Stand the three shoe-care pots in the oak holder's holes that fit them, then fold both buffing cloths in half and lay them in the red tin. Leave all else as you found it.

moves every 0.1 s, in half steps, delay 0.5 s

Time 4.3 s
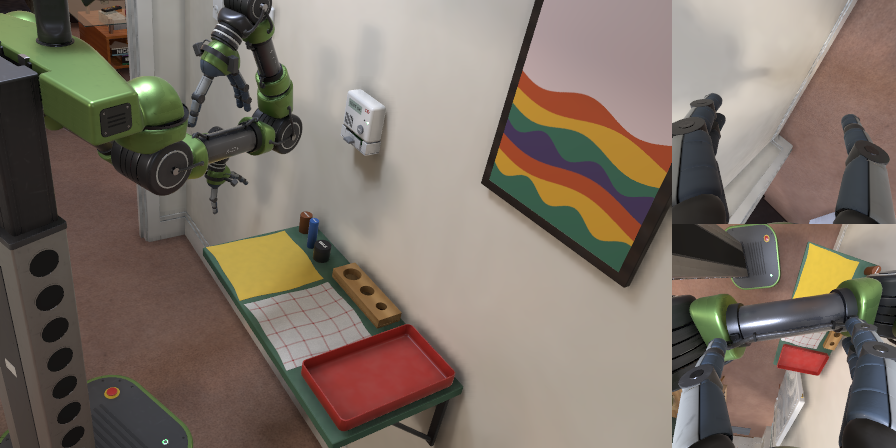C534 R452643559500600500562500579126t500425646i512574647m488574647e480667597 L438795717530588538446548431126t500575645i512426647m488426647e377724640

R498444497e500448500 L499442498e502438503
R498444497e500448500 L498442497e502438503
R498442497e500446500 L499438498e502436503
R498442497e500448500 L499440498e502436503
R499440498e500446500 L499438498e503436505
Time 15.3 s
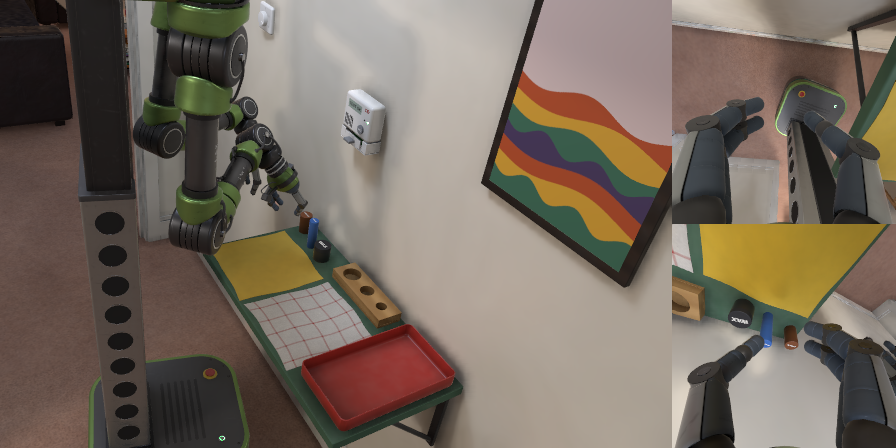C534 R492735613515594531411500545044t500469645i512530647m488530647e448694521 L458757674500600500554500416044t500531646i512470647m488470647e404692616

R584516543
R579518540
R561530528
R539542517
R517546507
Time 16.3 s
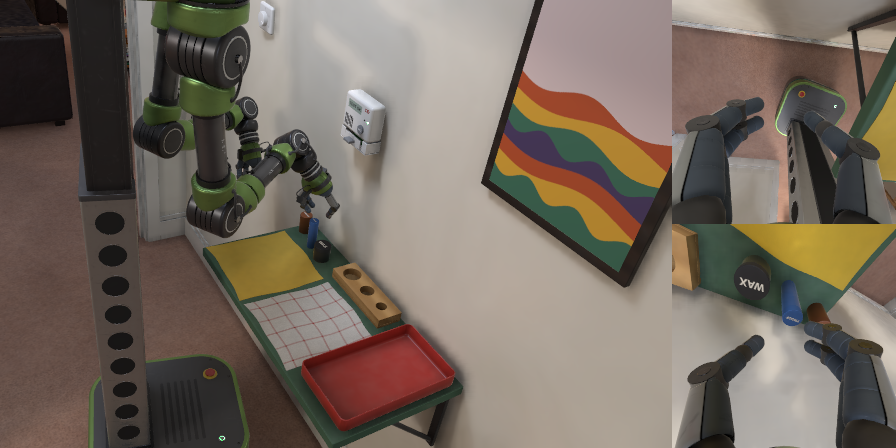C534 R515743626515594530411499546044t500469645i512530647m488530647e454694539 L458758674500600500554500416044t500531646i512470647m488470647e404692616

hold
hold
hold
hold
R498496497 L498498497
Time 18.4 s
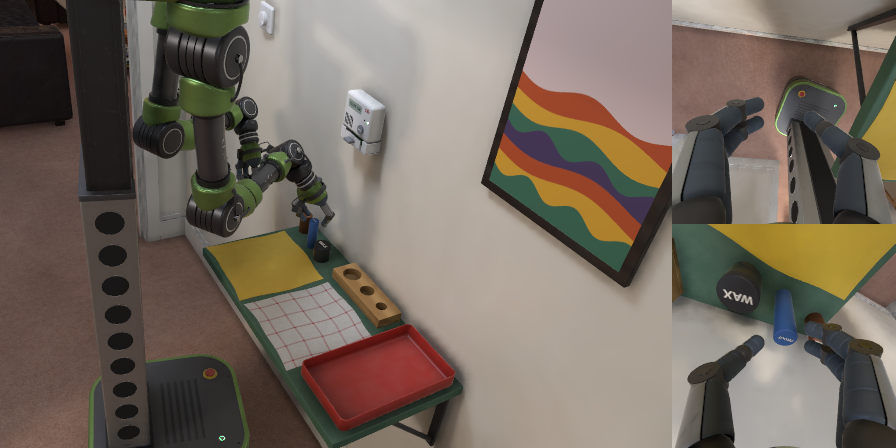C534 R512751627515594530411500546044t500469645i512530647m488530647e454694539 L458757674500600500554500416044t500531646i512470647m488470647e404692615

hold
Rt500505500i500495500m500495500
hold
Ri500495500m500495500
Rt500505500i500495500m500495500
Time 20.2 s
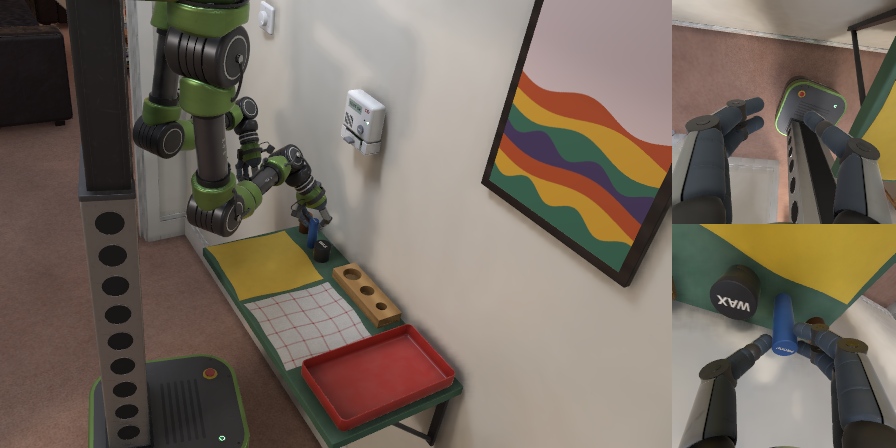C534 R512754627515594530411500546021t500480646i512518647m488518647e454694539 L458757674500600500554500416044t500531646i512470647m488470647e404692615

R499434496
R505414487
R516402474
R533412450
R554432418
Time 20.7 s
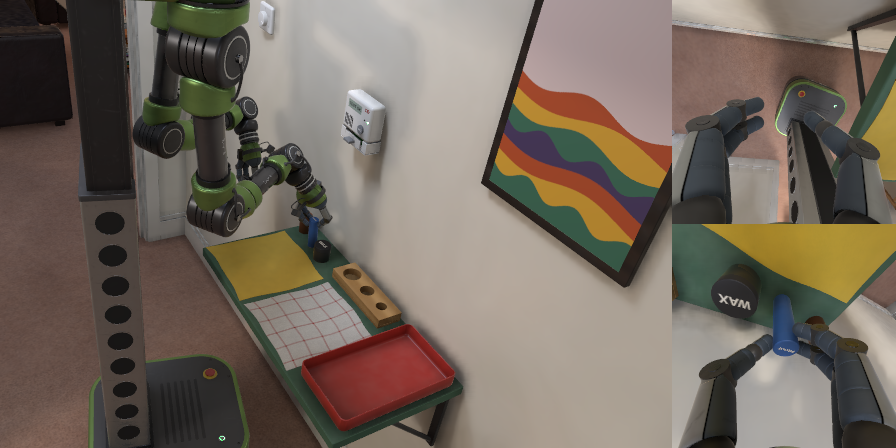C534 R512753627515594530411500546019t500481645i512518646m488518646e454694539 L458757674500600500554500416044t500531646i512470647m488470647e404692615

R575462388
R590488368
R596506359
R600514354500502497500
R600516354
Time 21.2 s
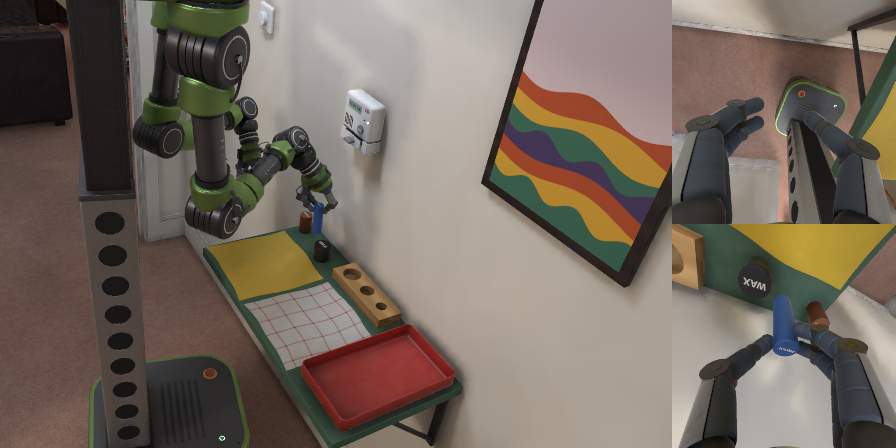C534 R515738623515594530411500546019t500481645i512518646m488518646e454695538 L458757674500600500554500416044t500531646i512470647m488470647e404692615

R600518354
R600518354
R602520353499500498500
R600520357
R595522364
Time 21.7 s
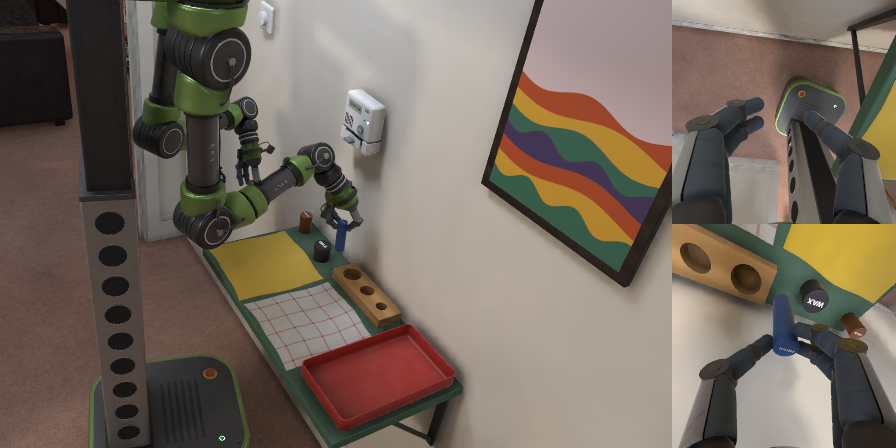C534 R533736598515594531411499546019t500481645i512518646m488518646e449695529 L458757674500600500554500416044t500531646i512470647m488470647e404692615

R575524388
R550526425
R524522461
R508514484
hold
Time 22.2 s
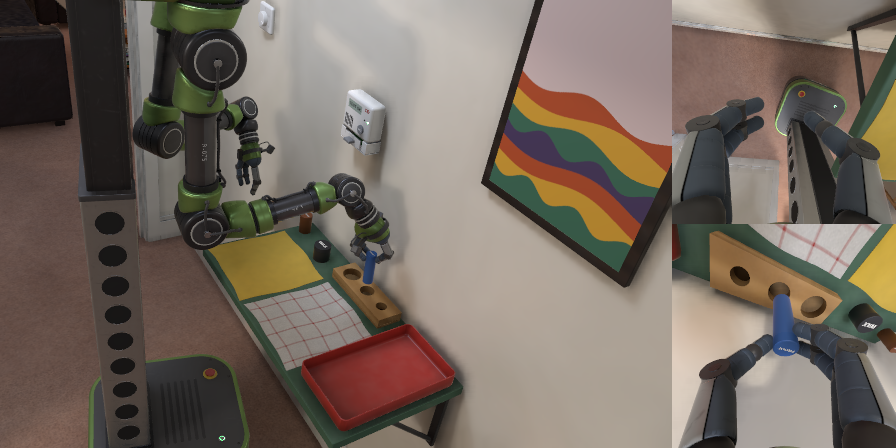C534 R552740571515594531411499546019t500481645i512518646m488518646e448695529 L458757674500600500554500416044t500531646i512470647m488470647e404692615

hold
hold
R499502498500500503500
R500508497499500506500
R500516497500500507500
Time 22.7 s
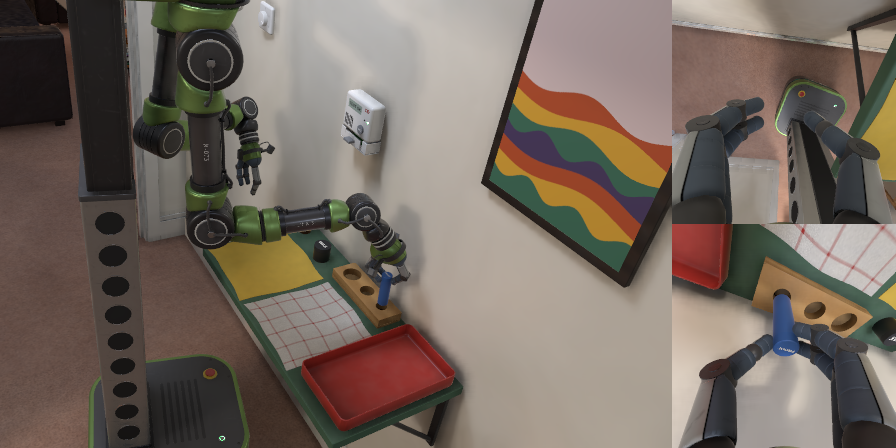C534 R561744559516594530411500546019t500481645i512518646m488518646e452695531 L458757674500600500554500416044t500531646i512470647m488470647e404692615

R500524497
R498530497500500503500
R497530500
R497528500
R497522500
hold
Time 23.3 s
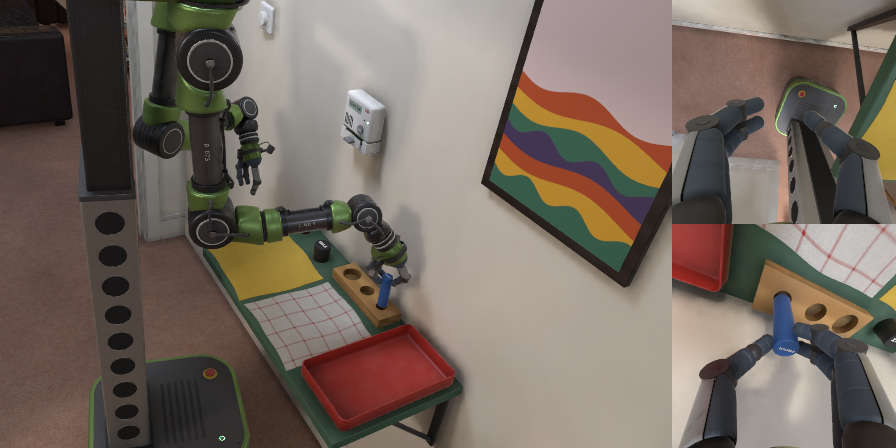C534 R561745559514594530412498547019t500481645i512518646m488518646e454695531 L458757674500600500554500416044t500531646i512470647m488470647e404692615

hold
hold
hold
Rt500508497i500492497m500492497
Rt500503499i500497499m500497499
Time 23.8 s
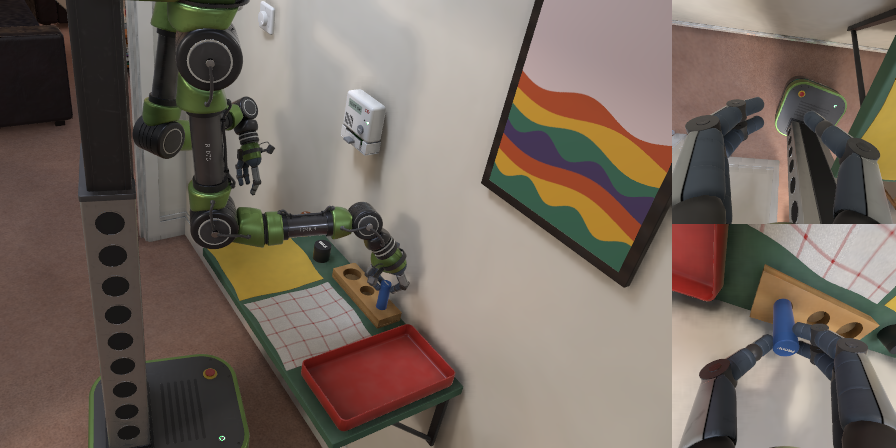C534 R561751559513595530412497547019t500481645i512518646m488518646e454695531 L458757674500600500554500416044t500531646i512470647m488470647e404692615

Rt500499500i500501500m500501500
Rt500498500i500502500m500502500
Rt500497500i500504500m500503500
Rt500496500i500504500m500504500
Rt500488500i500512500m500512500
Rt500487500i500514500m500514500
Ri500511500
Rt500495500
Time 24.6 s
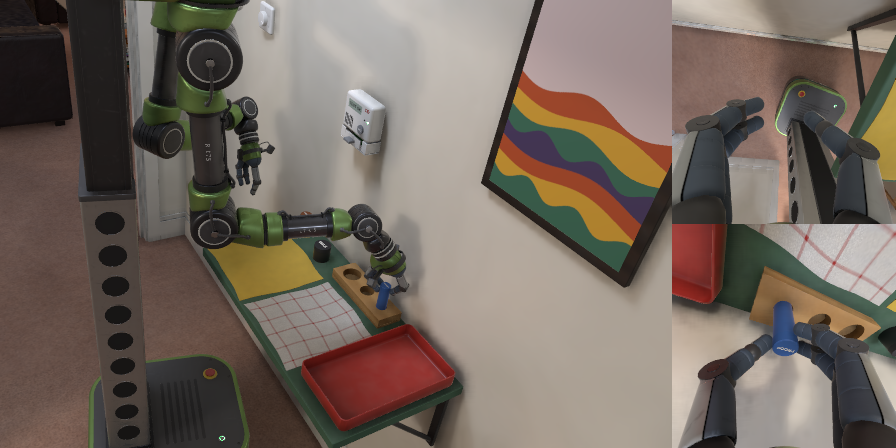C534 R561752559513595530412497547023t500479645i512519647m488519647e454695531 L458757674500600500554500416044t500531646i512470647m488470647e404692615

hold
hold
hold
R498488501
R498472501
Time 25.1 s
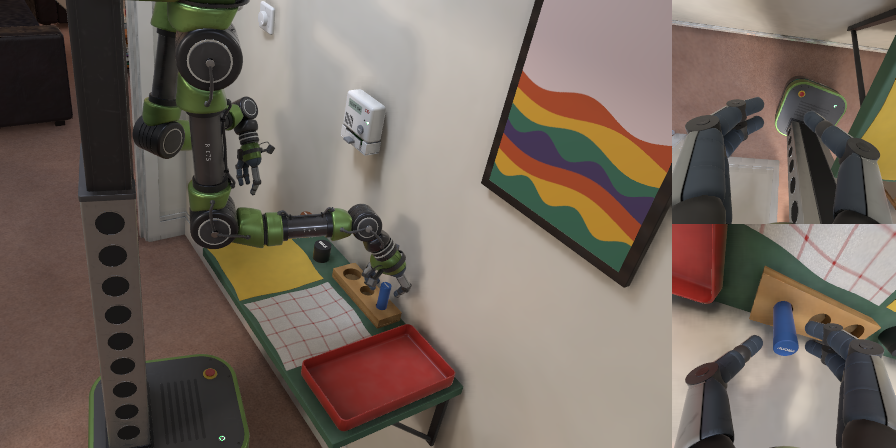C534 R561752559513595530412497547049t500466645i512533647m488533647e454695531 L458757674500600500554500416044t500531646i512470647m488470647e404692615

R492448510500502500500
R483432524500506500500
R460442558500512500500
R438462593500518500500
R420488620500524500500
R413502637500526497500
R409510642500528497500
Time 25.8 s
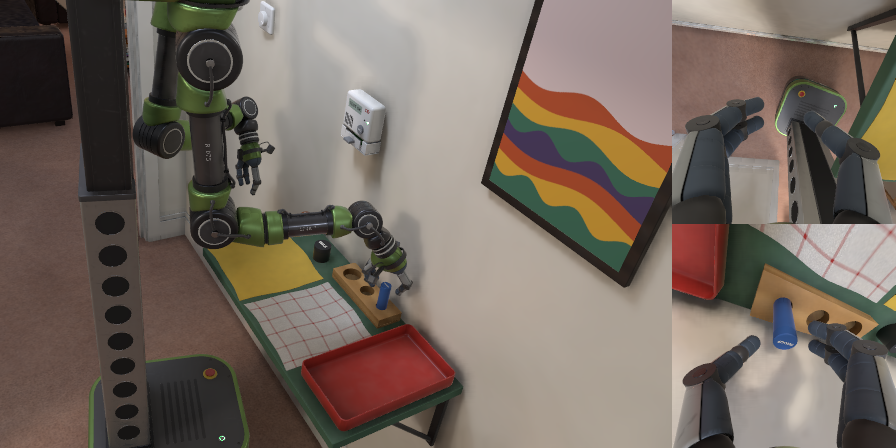C534 R561749559513595530412497547053t500465645i512534647m488535647e454695531 L458757674500600500554500416044t500531646i512470647m488470647e404692615

R409514642500528497500
R409514642502530499500
R409516642502530499500
R408514643502528499500
R408514643502528499500
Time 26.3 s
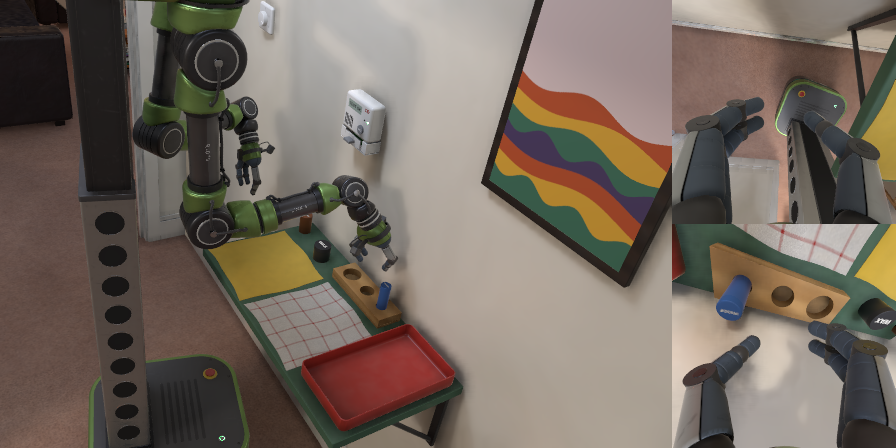C534 R550742576516595528418498557053t500465645i512534647m488535647e450695530 L458757674500600500554500416044t500531646i512470647m488470647e404692615

R408514643502528499500
R408514643500528500500
R408514643500528500500
R408514641500528500500
R412516633500526500500
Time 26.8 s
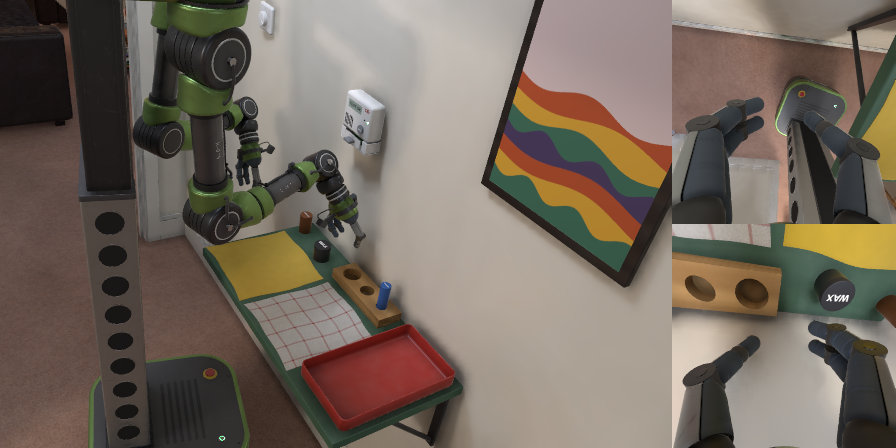C534 R533745603523594524430499572053t500465645i512534647m488535647e454695535 L458757674500600500554500416044t500531646i512470647m488470647e404692615

R421518617500524500500
R444520584500518500500
R466522549
hold
hold
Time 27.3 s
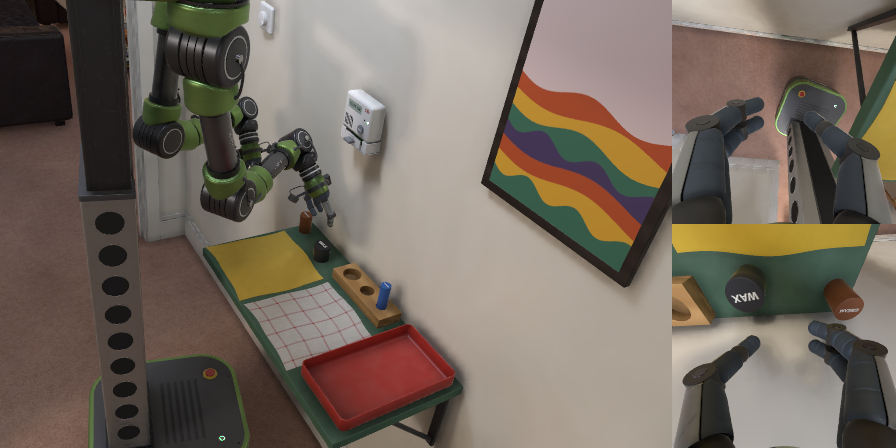C534 R516748630528594519445500583053t500465645i512534647m488535647e460691554 L458757674500600500554500416044t500531646i512470647m488470647e404692615

R499502498
hold
hold
hold
R498510497
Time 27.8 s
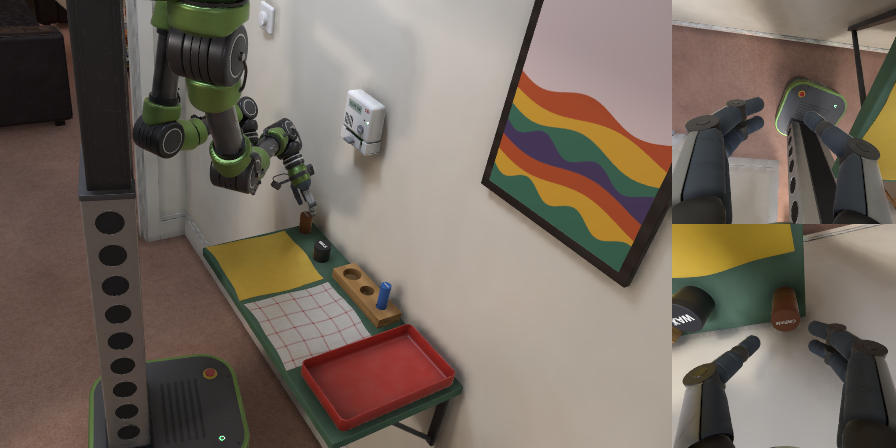C534 R506753646531594515455501589053t500465645i512534647m488535647e460685571 L458758674500600500554500416044t500531646i512470647m488470647e404692615

R498522497
R499536496
R499542496
R499540496
R498532497
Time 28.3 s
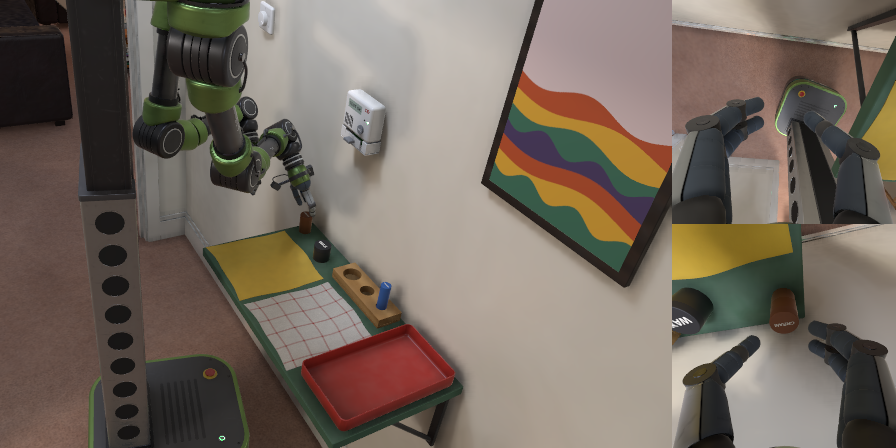C534 R506753647530594515455500589053t500465645i512534647m488535647e460685571 L458757674500600500554500416044t500531646i512470647m488470647e404692615

R498520497
hold
R499502498
hold
hold
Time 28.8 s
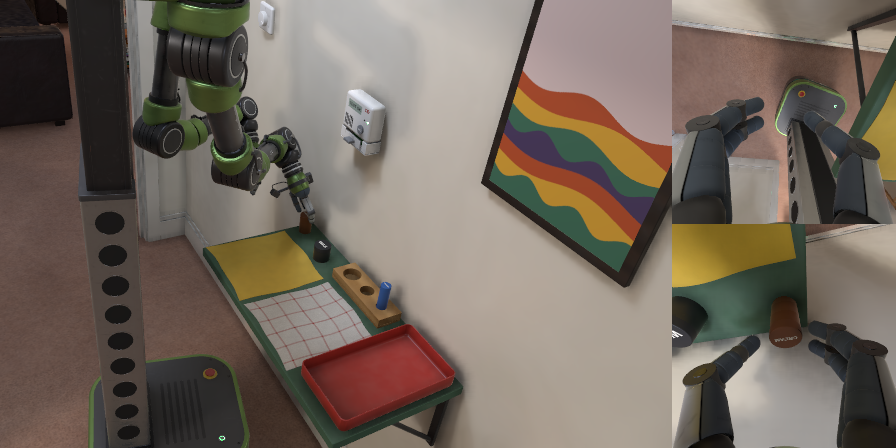C534 R506760646530594515455500589053t500465645i512534647m488535647e461684573 L458757674500600500554500416044t500531646i512470647m488470647e404692615

Rt500504500i500496500m500496500 L499498498
Ri500495500m500495500
Rt500505500i500495500m500495500
Rt500504500i500495500m500495500
Rt500504500i500495500m500495500
Rt500504500i500495500m500495500
Rt500504500i500495500m500495500
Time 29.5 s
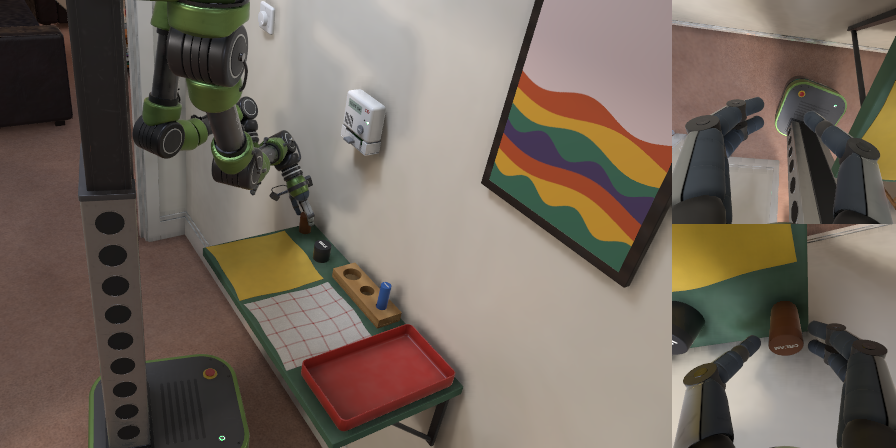C534 R506762646530594515455500589050t500466645i512533647m488533647e461684573 L458757674500600500554500416044t500531646i512470647m488470647e404692615

Rt500504500i500495500m500495500
Rt500504500i500495500m500495500
Rt500499500i500499500m500495500
Rt500503499i500497499m500498499
Rt500508498i500494498m500495498
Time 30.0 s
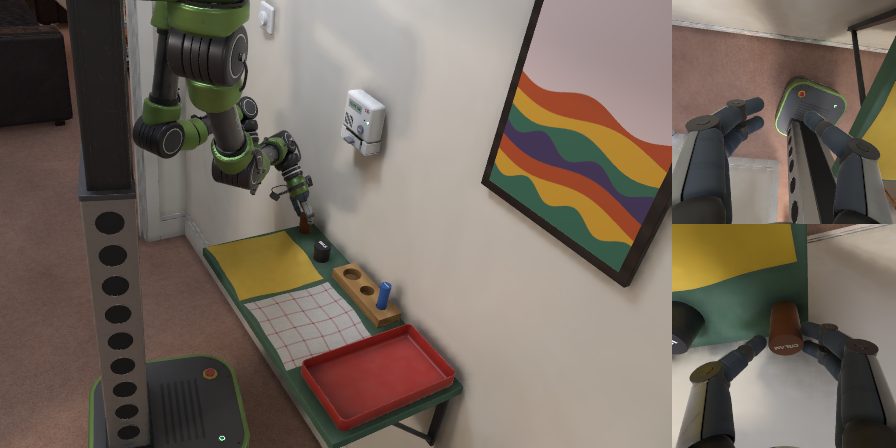C534 R506762646530594515455500589037t500472645i512526647m488526647e461684573 L458757674500600500554500416044t500531646i512470647m488470647e404692615

Rt500514496i500491497m500492497
Ri500491497m500491497
R499496498t500513496i500490497m500490497
R499486498
R499470498
R501446494
R505426489
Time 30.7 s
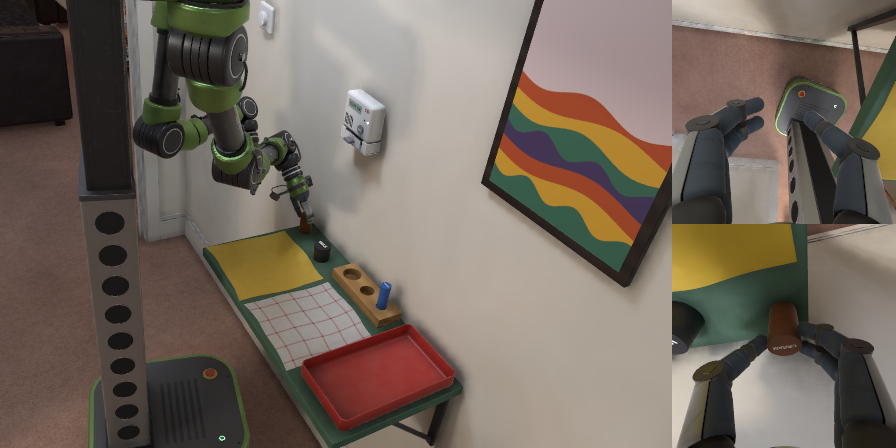C534 R506762646530594515455500589030t500475645i512522647m488523646e461684573 L458757674500600500554500416044t500531646i512470647m488470647e404692615

R517416466502504499500
R533420440502508499500
R556442406500514500500
R572468381500516500500
R583490364500518500500
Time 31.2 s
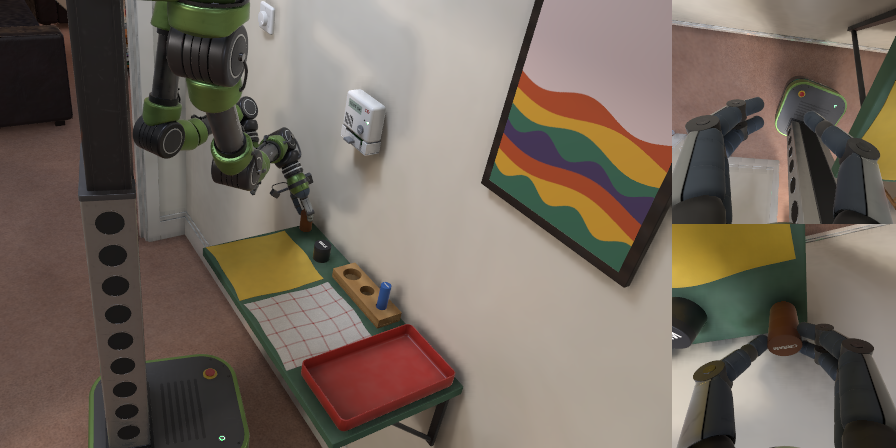C534 R506758646530594515455500589030t500476645i512522646m488523646e461684572 L458757674500600500554500416044t500531646i512470647m488470647e404692615

R587502356499520498500
R589506352499520498500
R589506352499522498500
R589508352499520498500
R590506353499520498500
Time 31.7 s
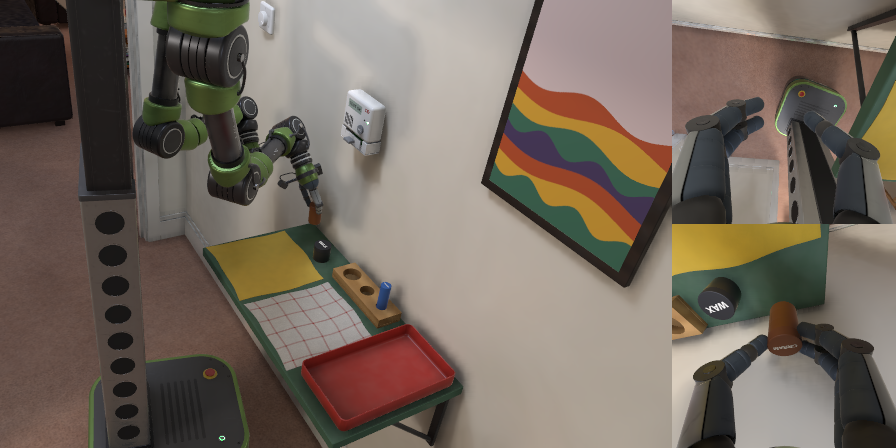C534 R513746635531594514459500591030t500476645i512522646m488523646e461689561 L458757674500600500554500416044t500531646i512470647m488470647e404692615

R589508352499520498500
R588508355499520498500
R583510361499520498500
R576514375499518498500
R553518409499514498500
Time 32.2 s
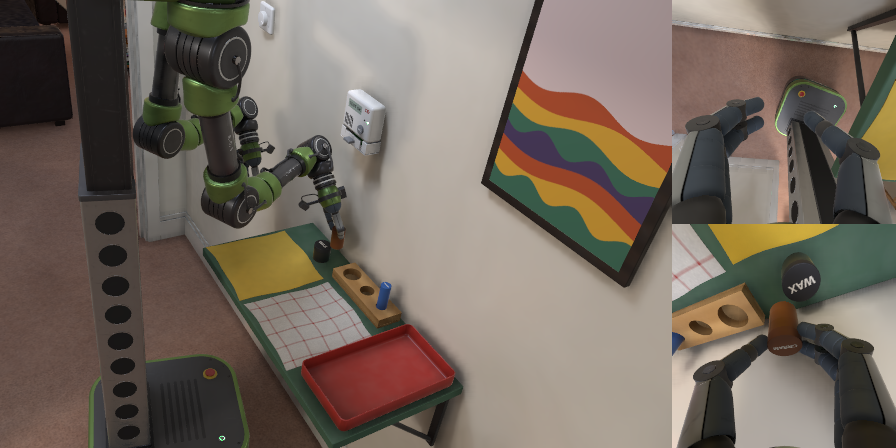C534 R530747608532594510472500596030t500476645i512522646m488523646e461693546 L458757674500600500554500416044t500531646i512470647m488470647e404692615

R531522446
hold
hold
R500502497
R499500498
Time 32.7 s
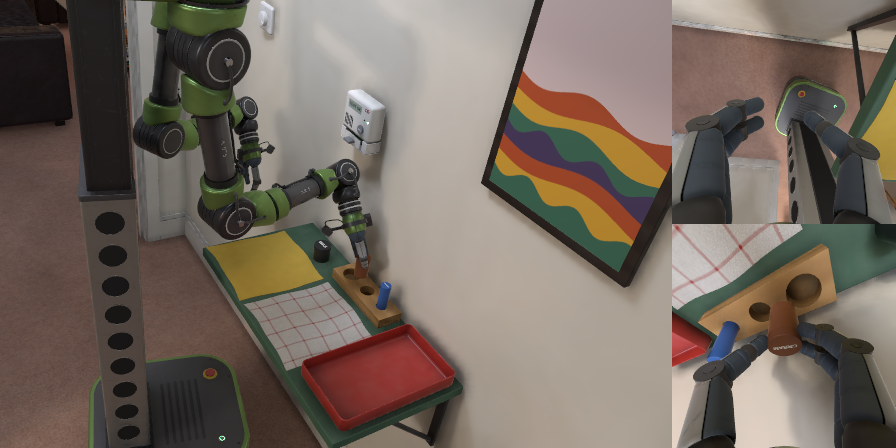C534 R547749581533594506484500599030t500476645i512522646m488523646e460694539 L458757674500600500554500416044t500531646i512470647m488470647e404692615

hold
hold
R494502499
R493506500
R492516499
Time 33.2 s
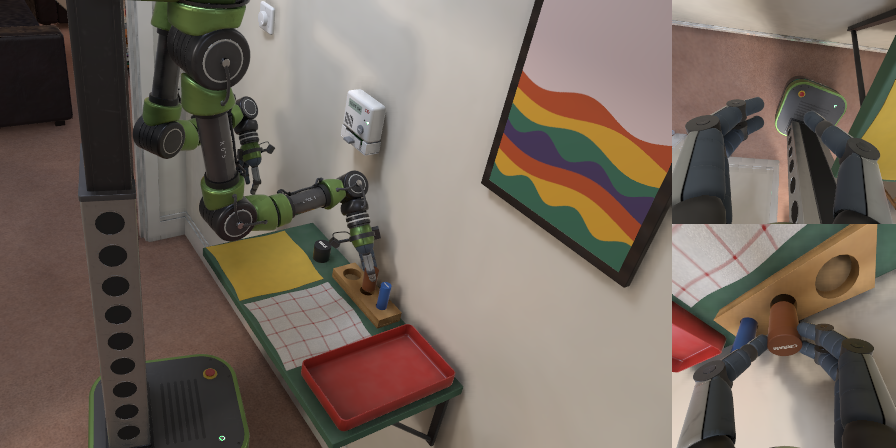C534 R551752574534594504488500599030t500476645i512522646m488523646e461694538 L458757674500600500554500416044t500531646i512470647m488470647e404692615

R494524499
R494530499
R497532500
R497528500
R499522498
R499514498
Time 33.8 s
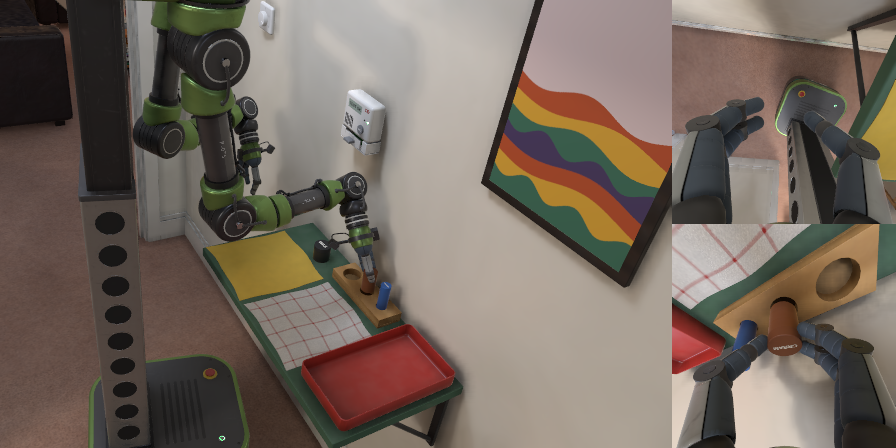C534 R551753574534594504488500599030t500476645i512522646m488523646e461694538 L458757674500600500554500416044t500531646i512470647m488470647e404692615

hold
hold
hold
hold
Rt500506499i500495499m500495499
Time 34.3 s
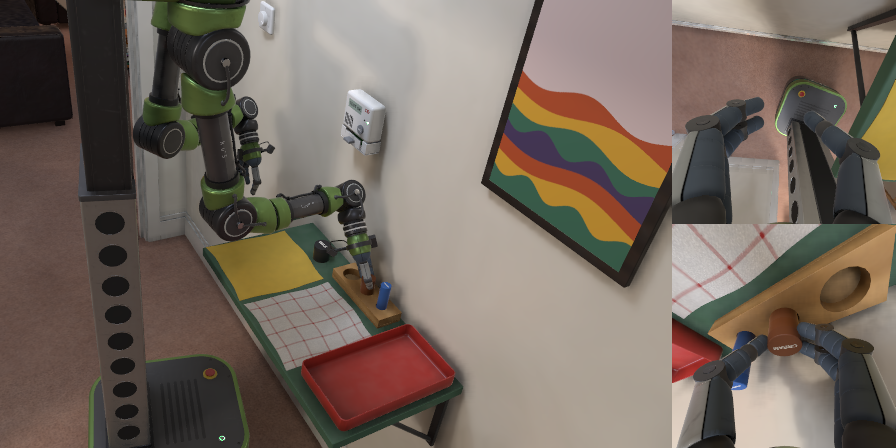C534 R551759574534594504488500599030t500476645i512522646m488523646e461694538 L458757674500600500554500416044t500531646i512470647m488470647e404692615

Rt500501500i500499500m500499500
Rt500499500i500502500m500502500
Rt500497500i500503500m500503500
Rt500496500i500504500m500504500
Rt500492500i500509500m500508500
Rt500485500i500515500m500515500
Rt500488500
Rt500492500i500509500
hold
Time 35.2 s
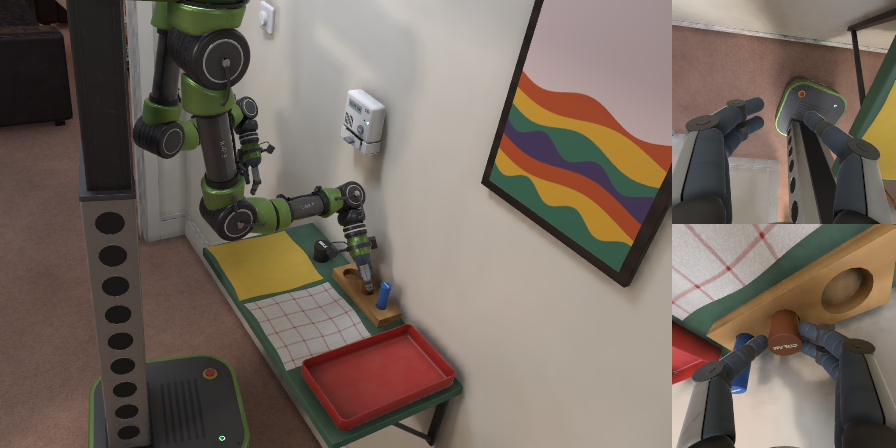C534 R551759574534594504488500599034t500474645i512524647m488525647e461694538 L458757674500600500554500416044t500531646i512470647m488470647e404692615

hold
Rm500501500
R497492500
R497482500
R492464506
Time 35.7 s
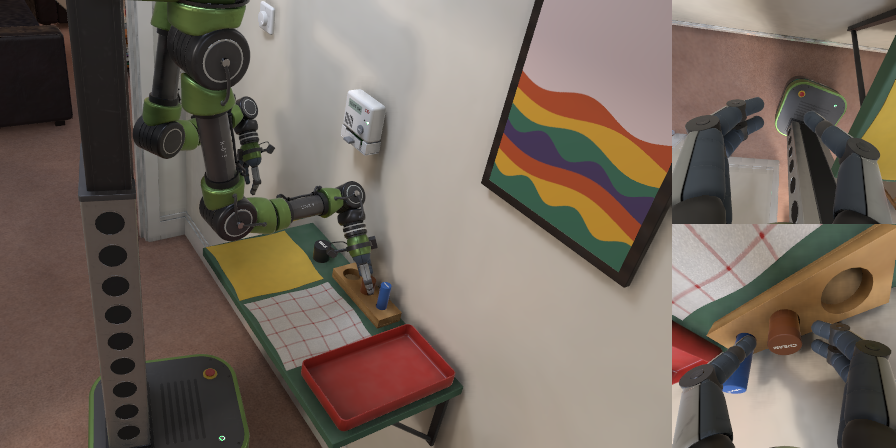C534 R551759574534594504488500599063t500459645i512539647m488539647e461694538 L458757674500600500554500416044t500531646i512470647m488470647e404692615

R484446519501496502500
R464444543500492503500
R440460574499486506500
R419482601499480506500
R408500619499478508500
R404506624499476508500
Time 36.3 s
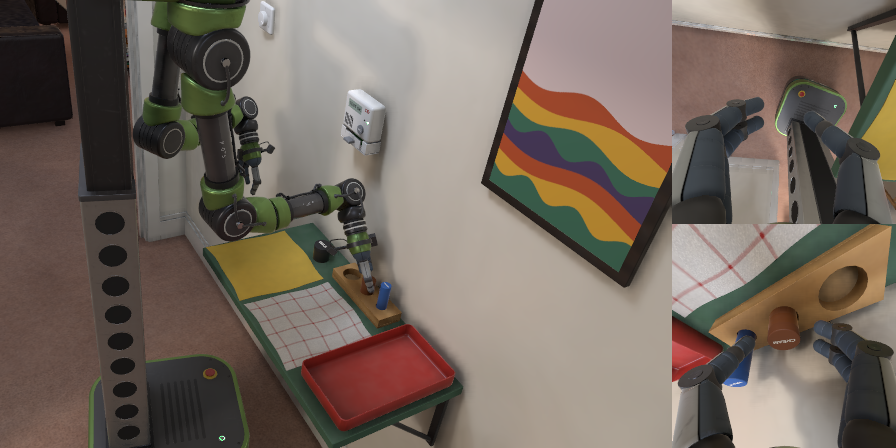C534 R550756574534594504488500599065t500459645i512541647m488541647e461694538 L458757674500600500554500416044t500531646i512470647m488470647e404692615

R401510626499476508500
R404512621499476508500
R410516612500478507500
R430520588500482507500
R454522557
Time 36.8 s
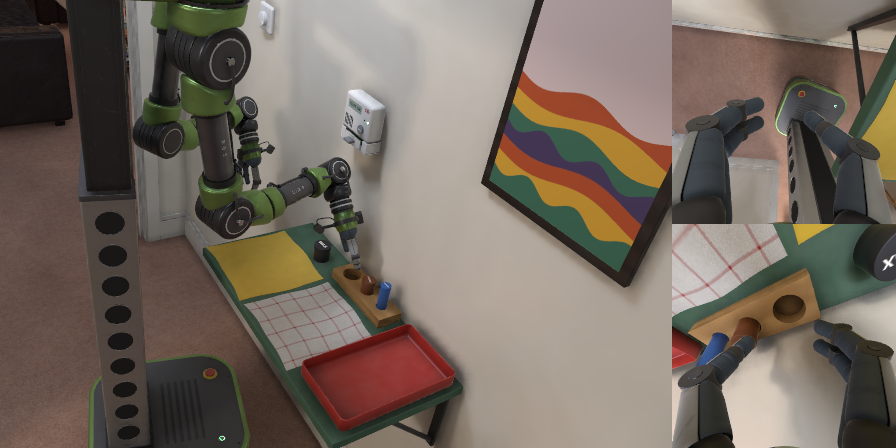C534 R538751590531595506478501597065t500458645i512541647m488541647e459694539 L458757674500600500554500416044t500531646i512470647m488470647e404692615

R477518526
R491512509
hold
hold
hold
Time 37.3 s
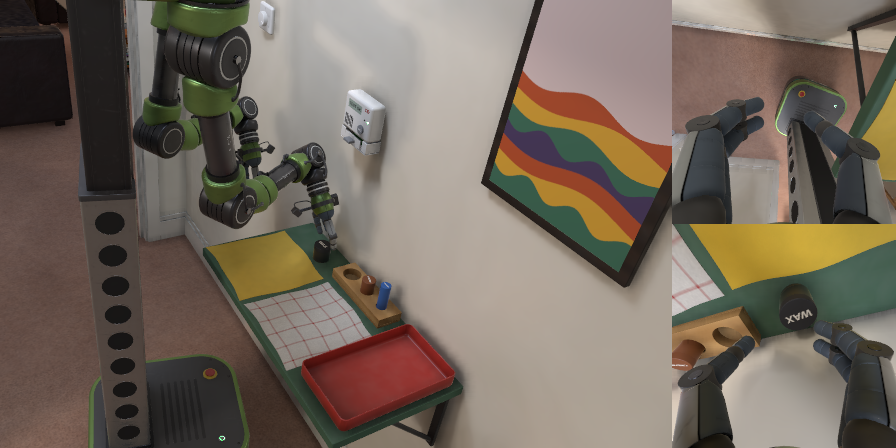C534 R521754612525596509464501593065t500458645i512541647m488541647e460693547 L458757674500600500554500416044t500531646i512470647m488470647e404692615

R497510500
R497522500
R497534500
R499540498
R499538498
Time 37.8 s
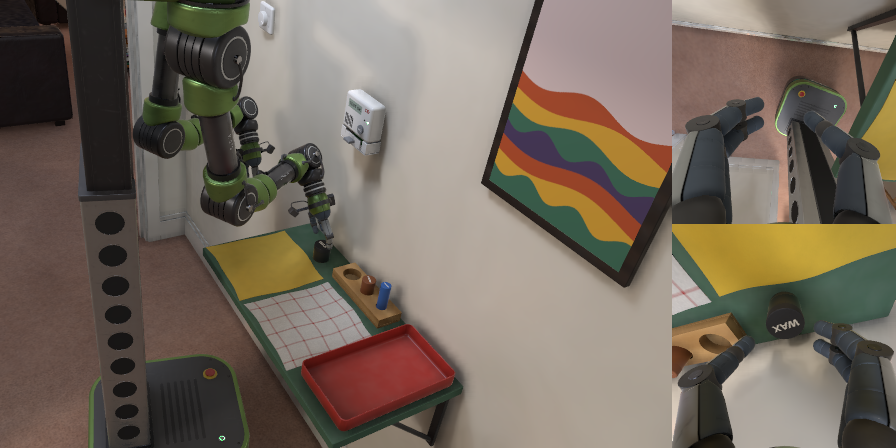C534 R520756614524597510462500593065t500458645i512541647m488541647e460693549 L458757674500600500554500416044t500531646i512470647m488470647e404692615

R499530498
R499520498
hold
hold
hold
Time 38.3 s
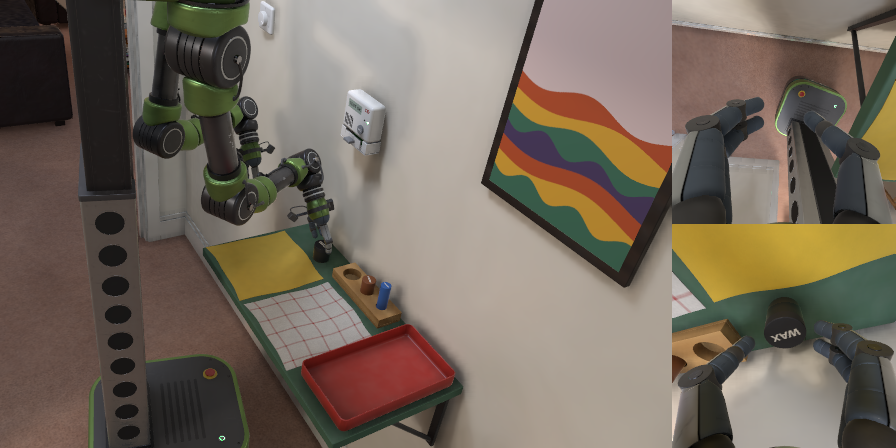C534 R520761614524597510462500593065t500458645i512541647m488541647e460692550 L458757674500600500554500416044t500531646i512470647m488470647e404692615

hold
Rt500505500i500495500m500495500
hold
Rt500505500m500495500
Rt500505500i500495500m500495500
Rt500505500i500495500m500495500
Rt500505500i500495500m500495500
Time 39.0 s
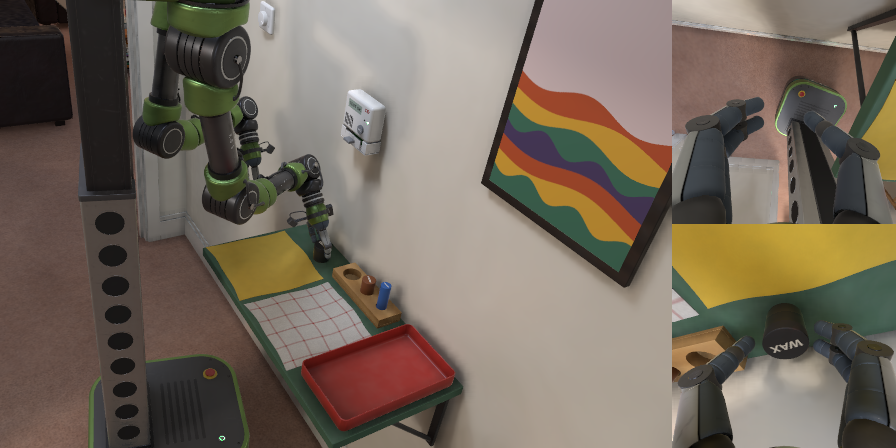C534 R520765614524597510462500593065t500458645i512541647m488541647e461692550 L458757674500600500554500416044t500531646i512470647m488470647e404692615

Rt500505500i500494500m500495500
Rt500505500i500494500m500495500
Rt500505500i500499500m500499500
Rt500504499i500496499m500496499
Rt500509498i500492498m500493498
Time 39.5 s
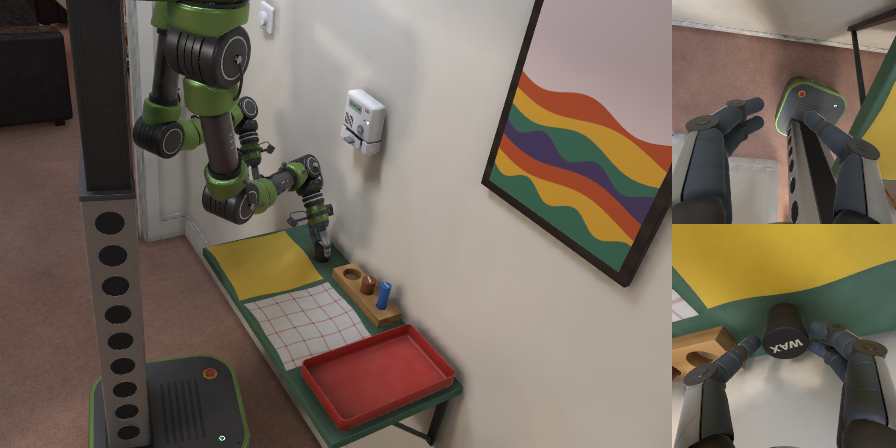C534 R520765614524597510462500593051t500466645i512534647m488534647e461692550 L458757674500600500554500416044t500531646i512470647m488470647e404692615

Rt500513496i500488497m500489497
R499490498
R499476498t500513497i500488498m500489498
R511458485500504500500i500488497
R533442457500508500500
R562436425500514500500
R588440396500520500500
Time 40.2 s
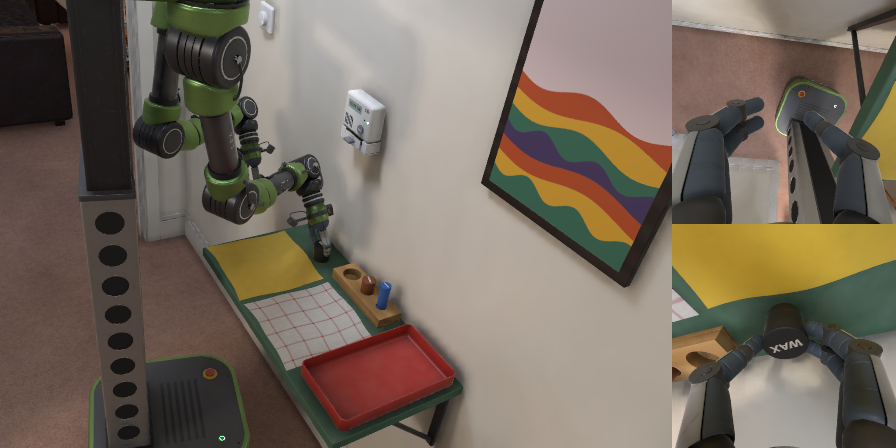C534 R520765614524597510462500593043t500470645i512530647m488530646e461692550 L458757674500600500554500416044t500531646i512470647m488470647e404692615

R599456384499524498500
R597474388499524498500
R576494407499518498500
R546510441
R523516469499506498500
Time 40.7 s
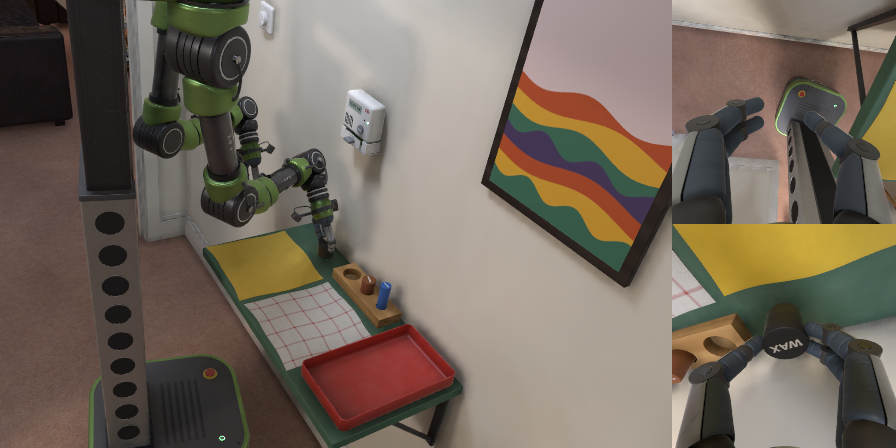C534 R524757610524597509465500594042t500471645i512530647m488530647e460693547 L458757674500600500554500416044t500531646i512470647m488470647e404692615

hold
hold
hold
hold
R497504500
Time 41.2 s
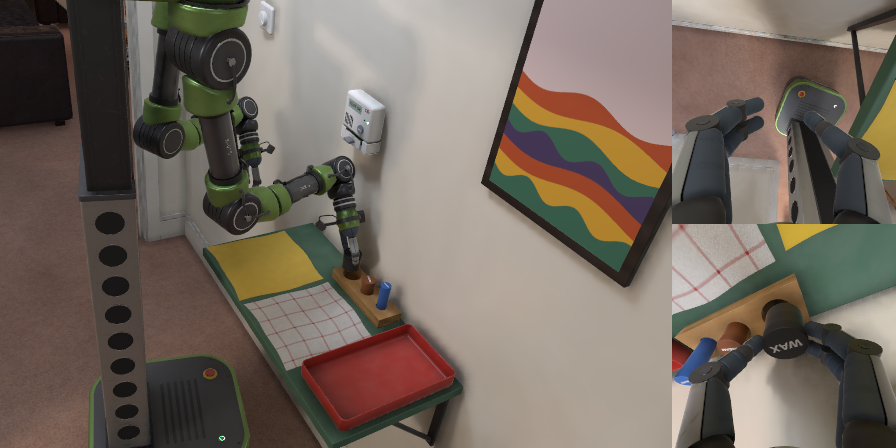C534 R540753591525597506478500598042t500471645i512530647m488529647e463693543 L458757674500600500554500416044t500531646i512470647m488470647e404692615

R496508501
R496518501
R496524501
R497530500
R499530498
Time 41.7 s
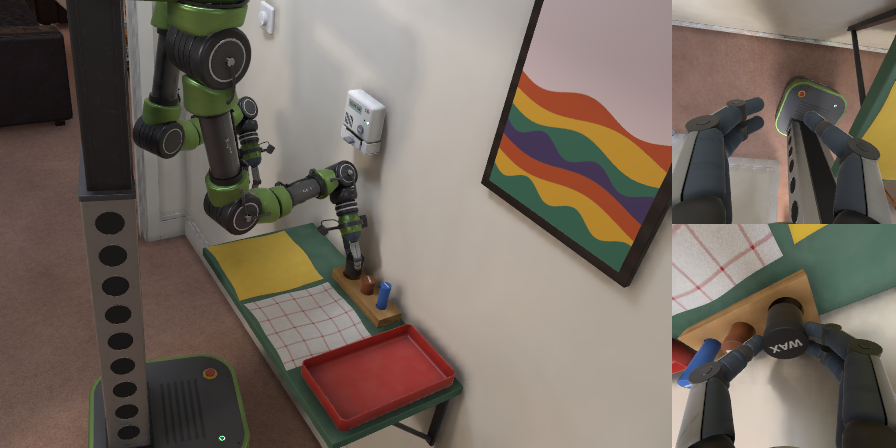C534 R542755590526597505479500598042t500471645i512530647m488529647e463693543 L458757674500600500554500416044t500531646i512470647m488470647e404692615

R499526498
R499520498
hold
hold
hold
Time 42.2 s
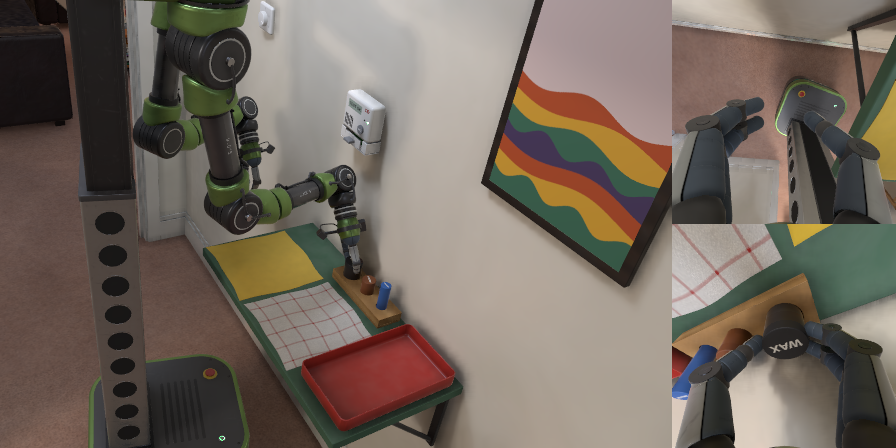C534 R541759590526597505479500598042t500471645i512530647m488529647e463693543 L458757674500600500554500416044t500531646i512470647m488470647e404692615

hold
R499500498t500510497i500491498m500492498
Rt500503500i500497500m500497500
Rt500499500i500501500m500501500
Rt500498500i500502500m500502500
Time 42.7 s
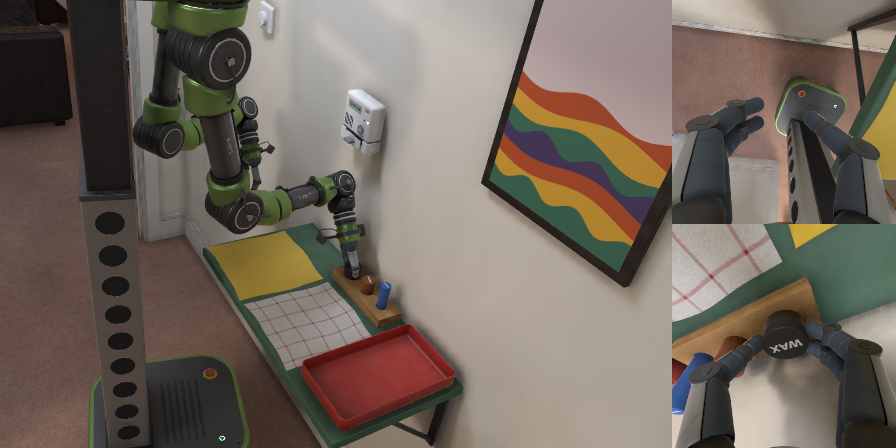C534 R541762590526597505479500598042t500471645i512530647m488529647e463693544 L458757674500600500554500416044t500531646i512470647m488470647e404692615

Rt500497500i500503500m500503500
Rt500496500i500504500m500504500
Rt500493500i500506500m500506500
hold
Rm500504500
hold
R497496500
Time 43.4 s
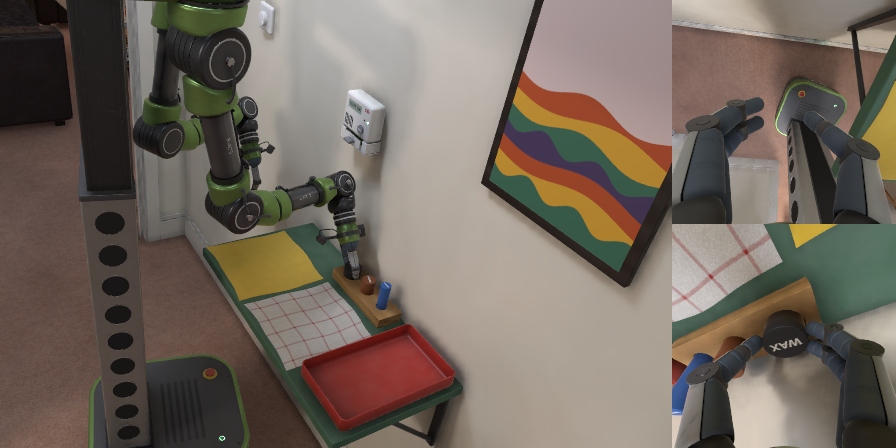C534 R541762590526597505479500598048t500467645i512532647m488532647e464693544 L458757674500600500554500416044t500531646i512470647m488470647e404692615

R497484500 L503498493
R497466500 L509498489
R499442498 L517498478
R493430497503502500500 L525498470498502501500
R473446492516518498500 L533496460500502503500
R445474488529534496500 L540496452
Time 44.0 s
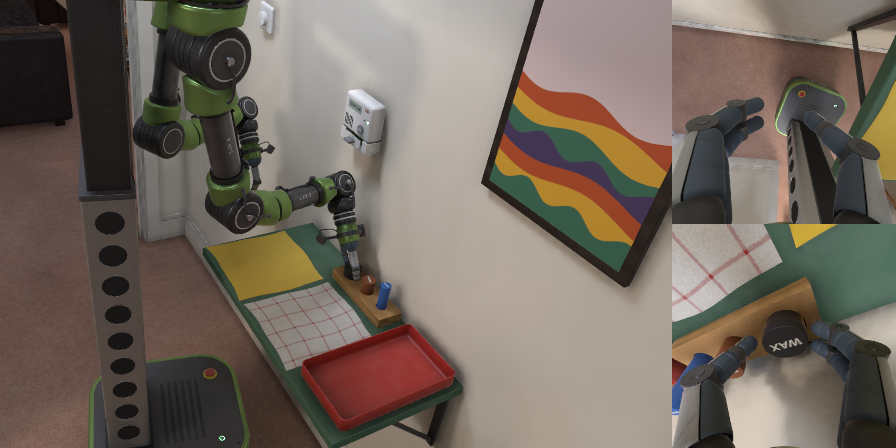C534 R541762590526597505479500598059t500461645i512538647m488538647e464693544 L458757674500600500554500416044t500531646i512470647m488470647e404692615

R426496481540550494500 L541496447497500502500
R412504476543558494500 L540496442497500502500
R411502475542562497500 L540496442
R412500472540562498500 L540496442497502502500
R413498473538564502500 L541498444
